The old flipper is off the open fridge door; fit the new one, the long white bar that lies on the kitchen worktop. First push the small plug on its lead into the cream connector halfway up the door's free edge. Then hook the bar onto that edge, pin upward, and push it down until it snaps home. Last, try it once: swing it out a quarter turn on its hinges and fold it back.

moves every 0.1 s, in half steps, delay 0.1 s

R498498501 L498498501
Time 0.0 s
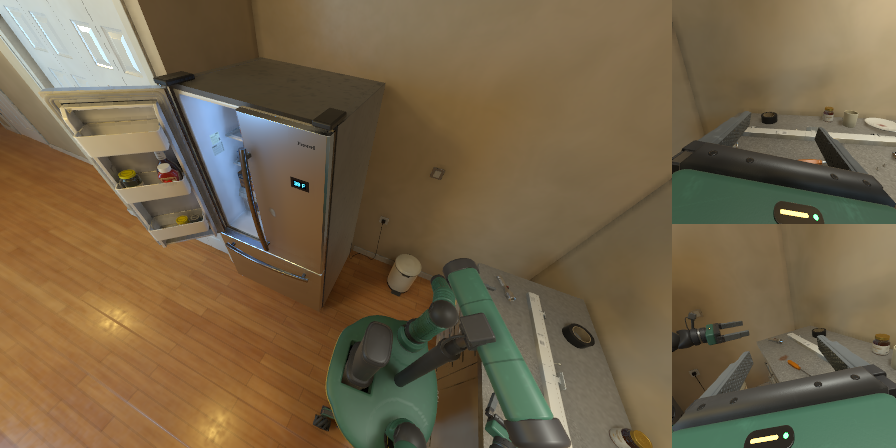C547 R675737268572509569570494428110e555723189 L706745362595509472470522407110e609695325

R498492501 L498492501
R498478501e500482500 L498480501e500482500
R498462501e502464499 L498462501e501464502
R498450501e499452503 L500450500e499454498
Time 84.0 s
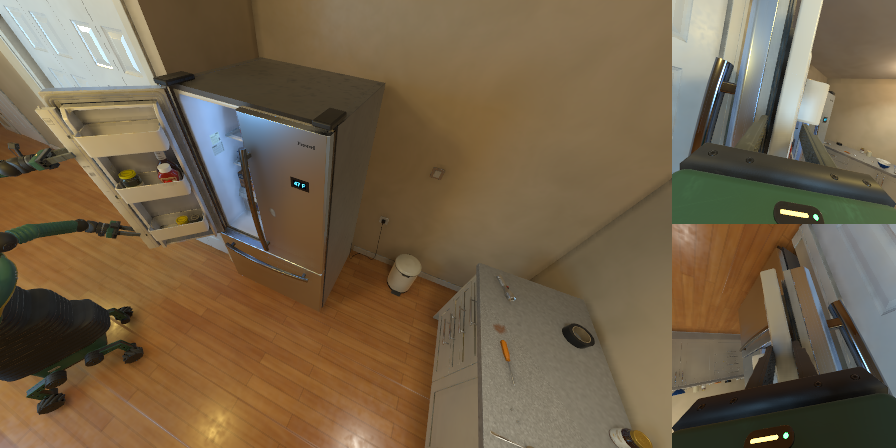C547 R199807489579553531463500593030e139729401 L203661489591481536537500407055e066694454

hold
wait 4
L501496497
hold
hold
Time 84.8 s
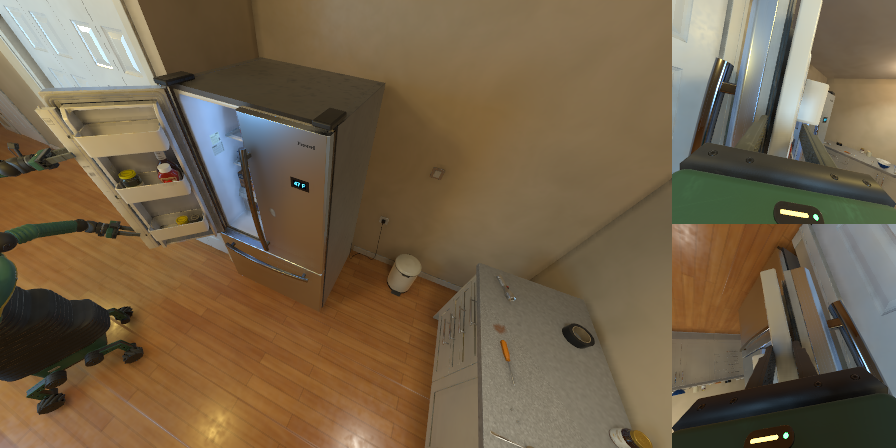C547 R199807488579553531463500593030e139729401 L203661489591481536537500407055e066694454

hold
L496498498500500500460
L497498499500500500460
L497496499500500500460
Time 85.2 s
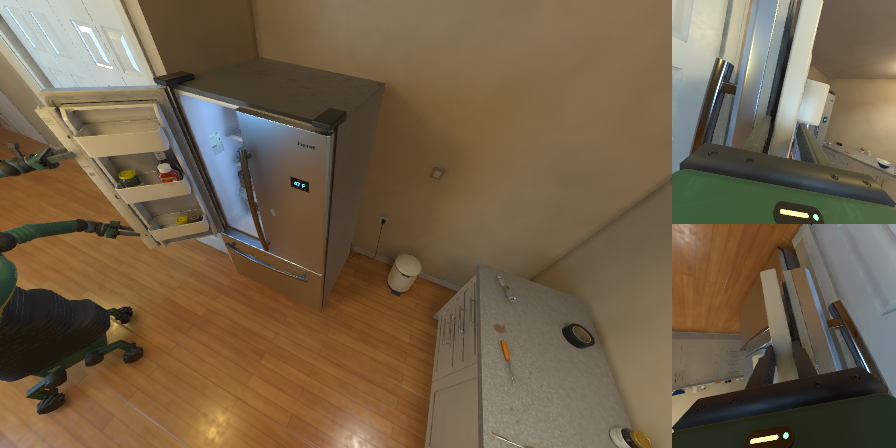C547 R199807488579553531463500593030e139729401 L203661490591481536537500407038e066694454

L498496497500500500470
hold
hold
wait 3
R502506499 L501504497502500499500
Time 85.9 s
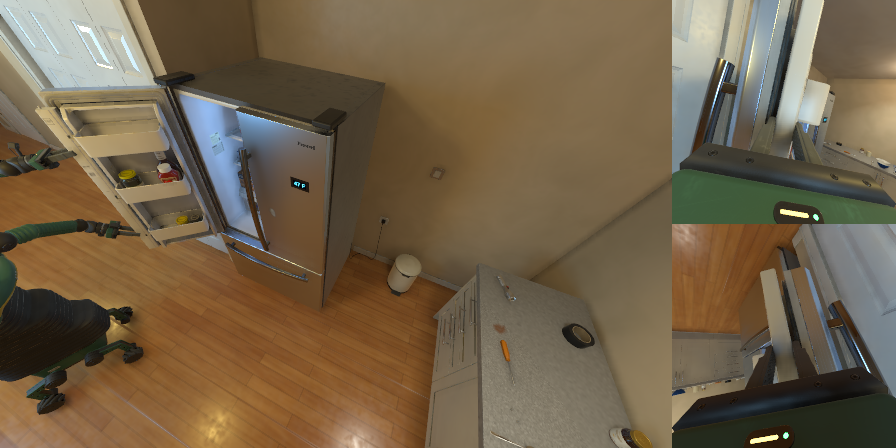C547 R199807488579553531463500593030e139729401 L203661490591481536537500407030e066694454

R503514501499500503500 L502512499501498497500
R502520499 L502518499
R496524498 L502522499
R496528498 L502526499
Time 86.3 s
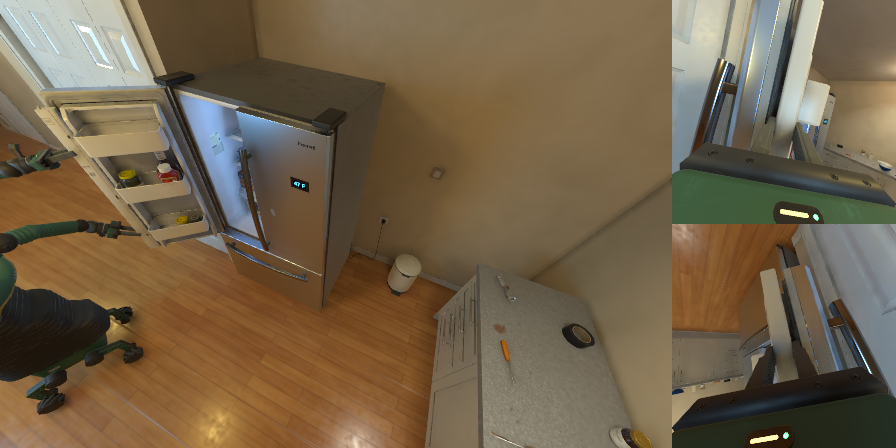C547 R201807489579552532462500593030e140730401 L203661490591479537538500407030e067696456

R495530499 L502528499
hold
hold
R492522498 L503522501
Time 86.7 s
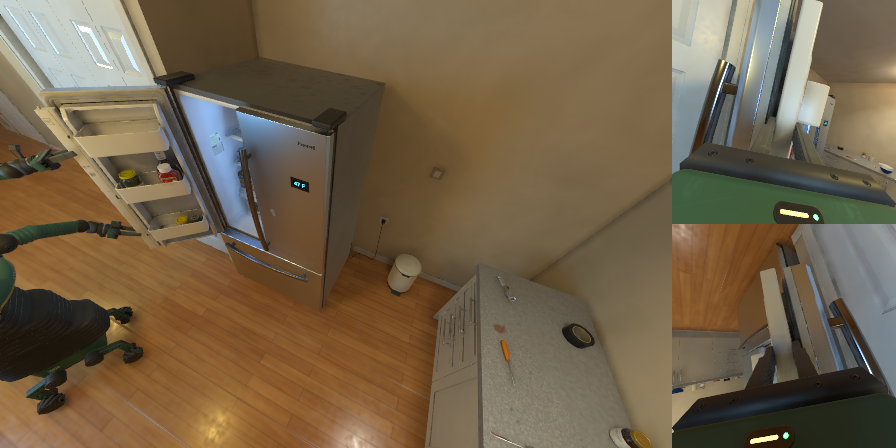C547 R201807489579551532462500593030e140731402 L203661490590478537538500407030e067698458

R492516498 L501514502
R495510499 L500508500
R496504498 L500502500
R495502496 L499500498
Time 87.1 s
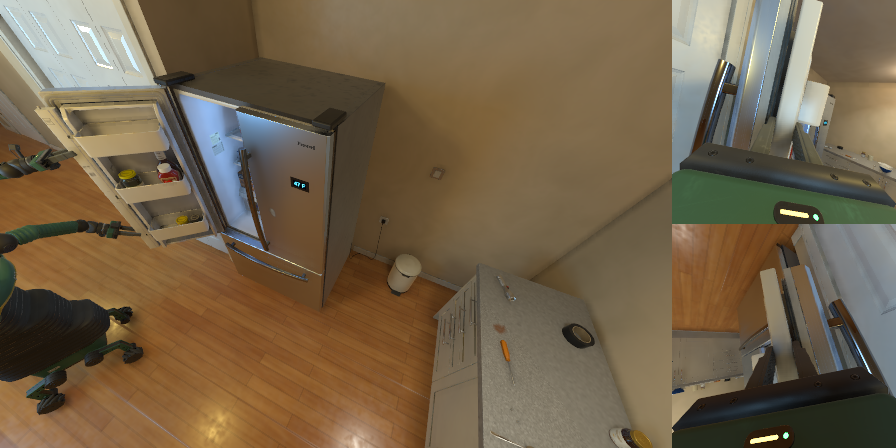C547 R200807489579552532463500593030e139730401 L203661490591479536537500407030e067697456

L499500498499500503500
hold
hold
R499490498 L501490497
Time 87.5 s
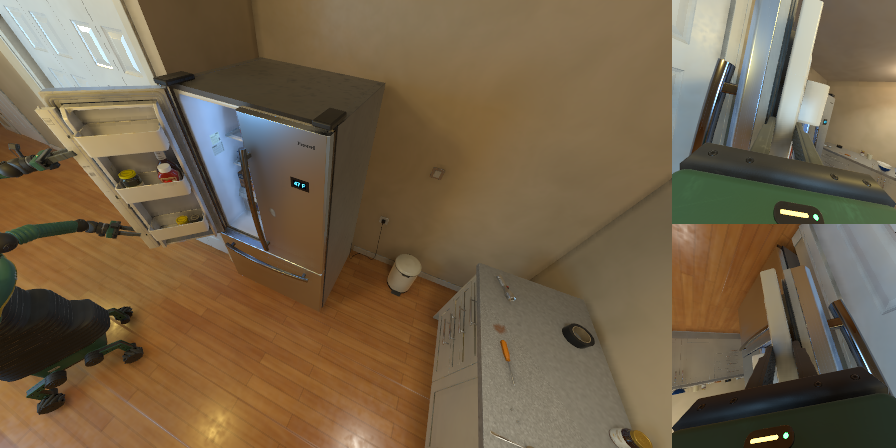C547 R200807489579552532463500593030e139730401 L203661490591479536537500407030e066697456

R501480497 L501478497
R502470496 L501470497
R501472495 L501470495
R503480498 L501478495
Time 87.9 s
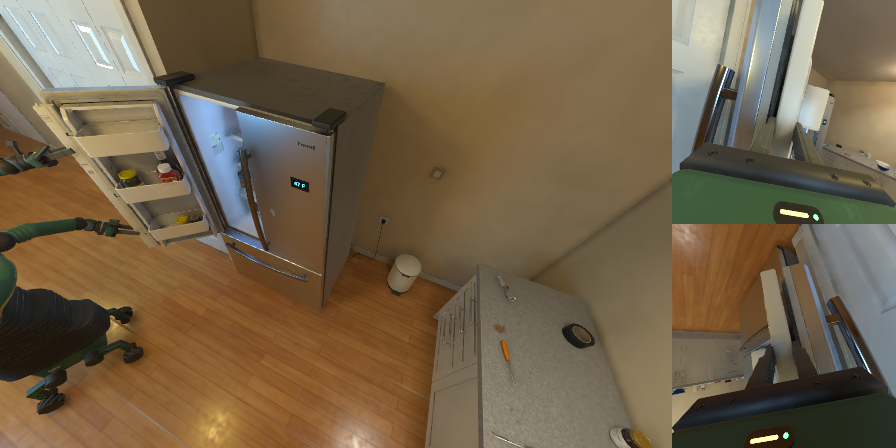C547 R200803489579553531463500593030e140727400 L203657490591480536537500407030e067693451

R506488499 L504486495
R510494501 L505492497
R513496502
R517498502 L507498496
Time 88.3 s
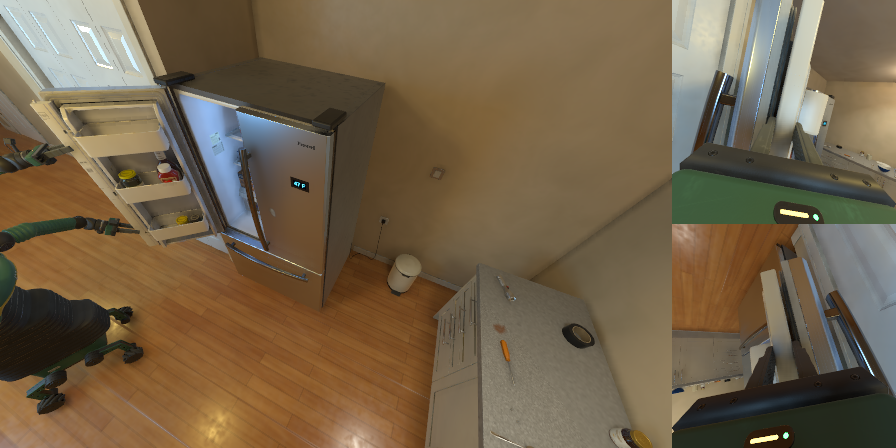C547 R202802490579553532463500593030e140727400 L203656490591479536537500407030e068693451

R515500503 L507498496
R514500501
L506498499
hold
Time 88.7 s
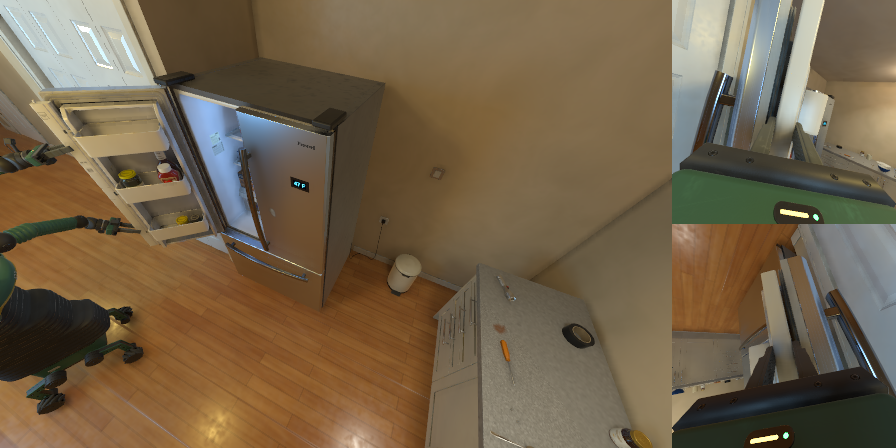C547 R202802490578554531463500593030e141728400 L203656490591480536537500407030e069693451

hold
R511500496 L505498497
R509502492500498500500 L504500495
R508504493 L504504495
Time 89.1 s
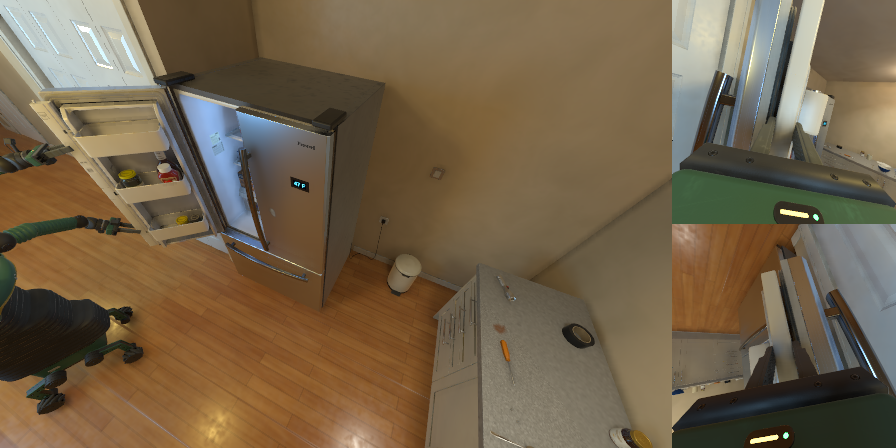C547 R202802490578554531463500593030e141727400 L203656490591480537537500407030e069693451

R507508496 L504506495
R505510497 L503510498
R505512497 L503512498
R505516497 L503516498
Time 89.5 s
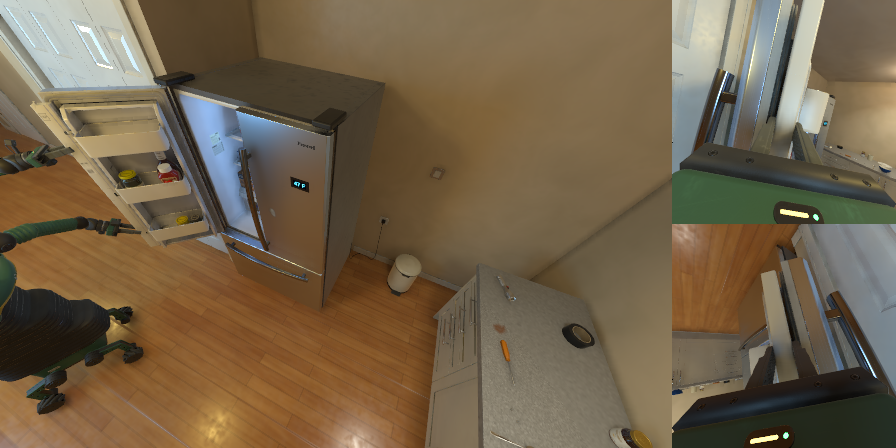C547 R202803489578554532462500593030e141728400 L203657490591479537538500407030e068694452

R503514498 L503514498
R503514498 L506512499
hold
hold
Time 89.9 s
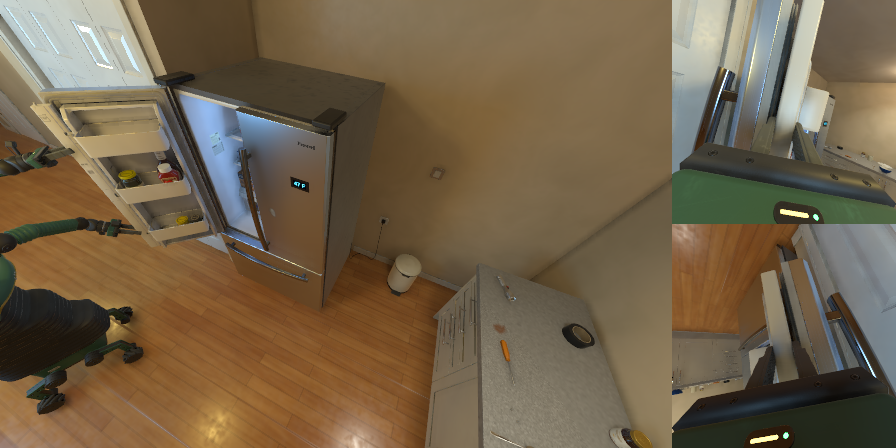C547 R202804489578553532462500593030e141729400 L203658489590479537538500407030e068695454

hold
R504502502 L506502503
R504494502 L507494505
hold
R505498501 L503496501
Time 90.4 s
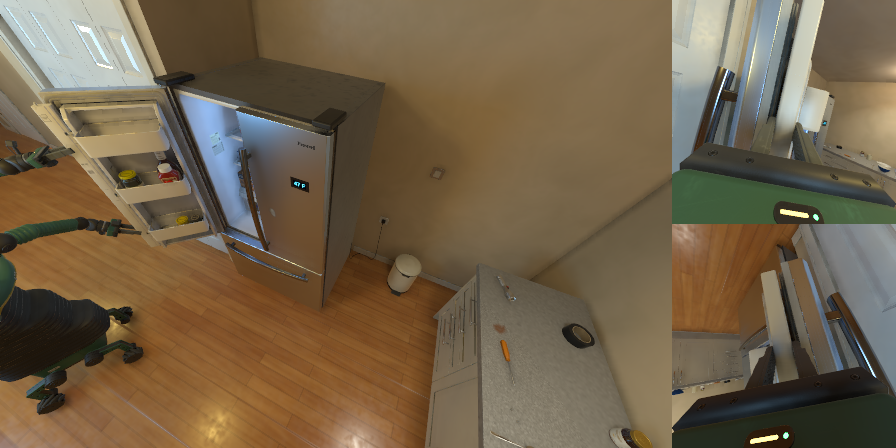C547 R202804489578554531463500593030e141729400 L203658490591479536537500407030e068695452

R505502501 L503500498
R504506500 L503504498
R504510500 L503510498
R503514498500500500500 L504514500
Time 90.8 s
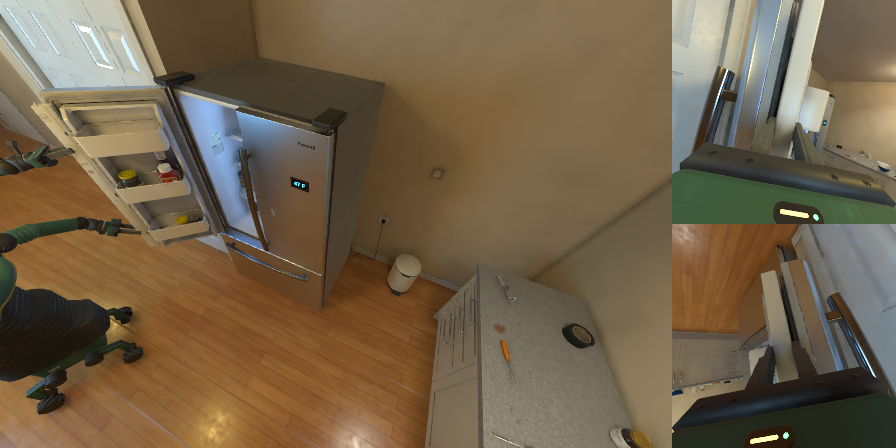C547 R202804490578554532463500593030e141729400 L203658490591479536537500407030e068694453

hold
R504514500 L509514504
hold
hold
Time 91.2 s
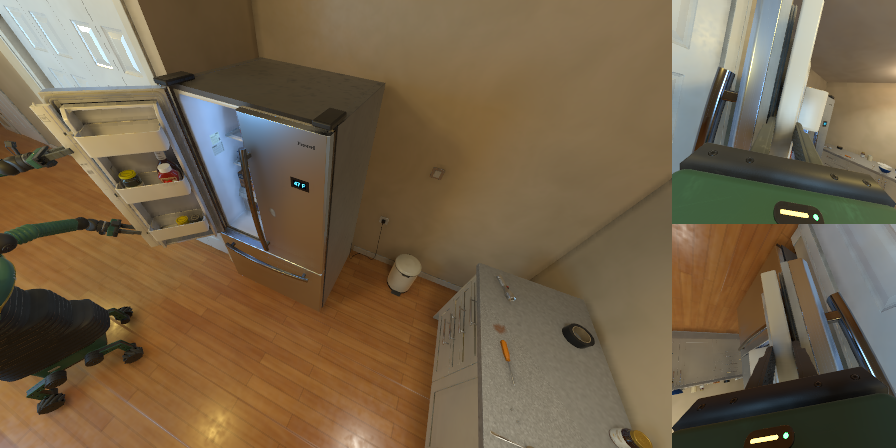C547 R202804490579553532462500593030e141730401 L202658489591478536537500407030e068695454

R502506499 L506506503
R500498496 L504498502
R497492495 L500490500499498503500
R493486492 L494486494
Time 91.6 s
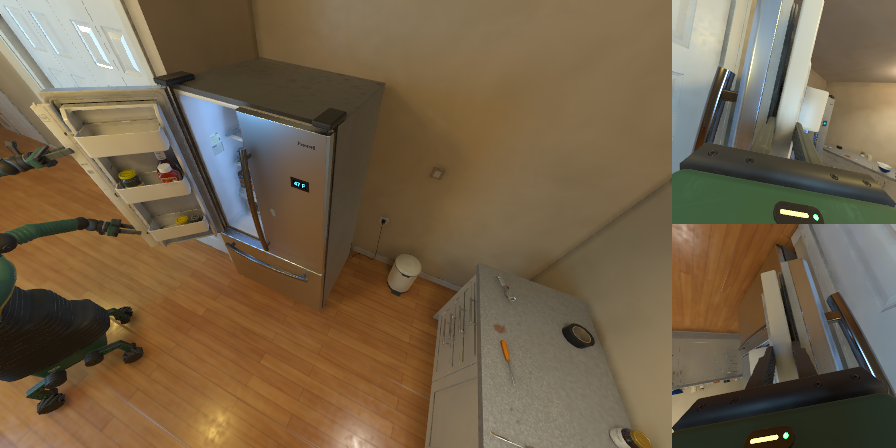C547 R202804490578553532463500593030e141728400 L203658490591479536537500407030e067694452

R495486491500498500500 L494484490
R498488492 L496488486
R499492491
hold
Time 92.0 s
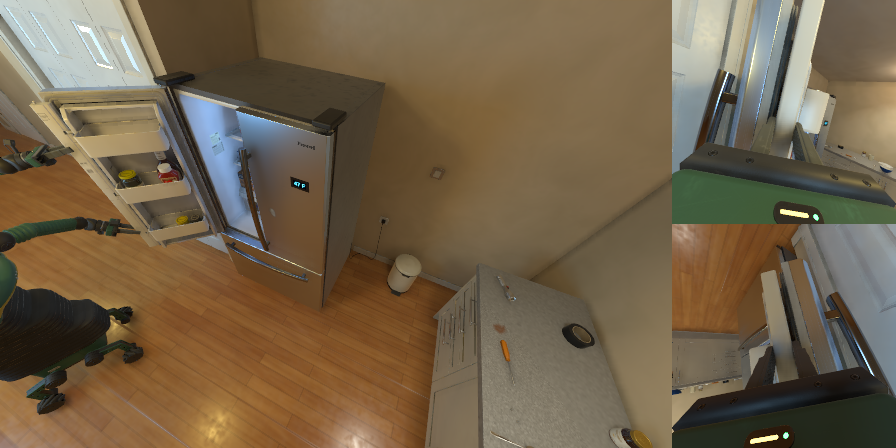C547 R202803489578554532462500592030e141726399 L203656489591480537538500408030e067693451

hold
hold
R502494499 L500494496
R506494499500502500500 L504494495501502502500
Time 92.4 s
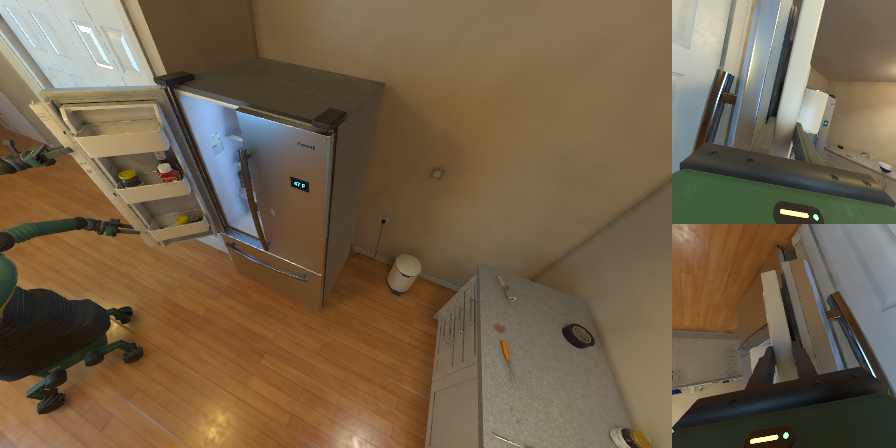C547 R202802489578554532462500592030e141726399 L203656489591480537538500408030e067693451

R506496499 L504496495
R505500497 L501498495
R503502498 L501502495
R505504497 L501504495
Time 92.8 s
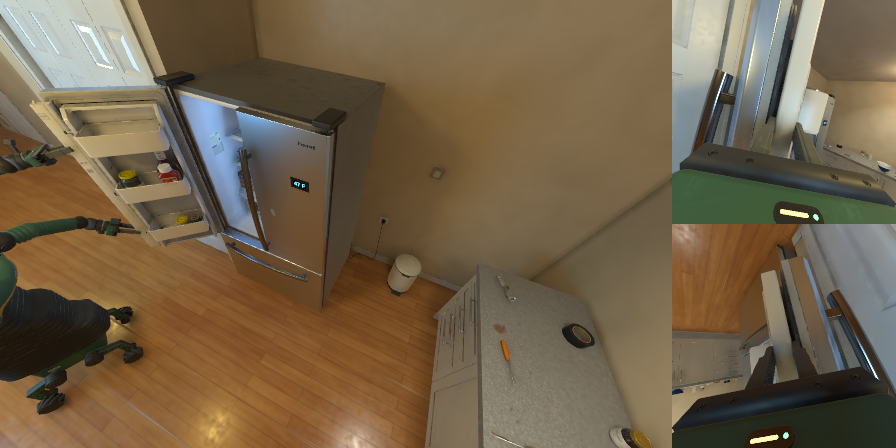C547 R202802489578554532463500593030e141727399 L203656490591480537537500407030e068693450

R504508495 L502506496
R504510495 L502508496
R503512498 L502510496
R503510498 L502510496
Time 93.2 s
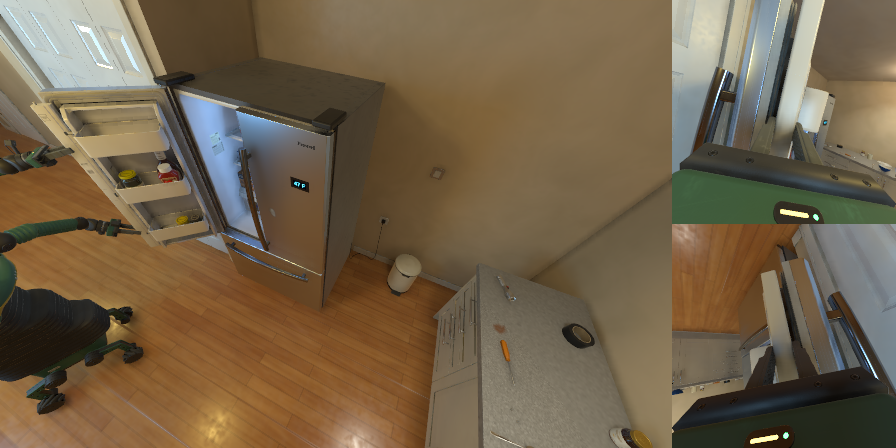C547 R203803489578553532462500593030e141728400 L203657489591480537537500407030e068694452

R502506496
R502504496
hold
hold
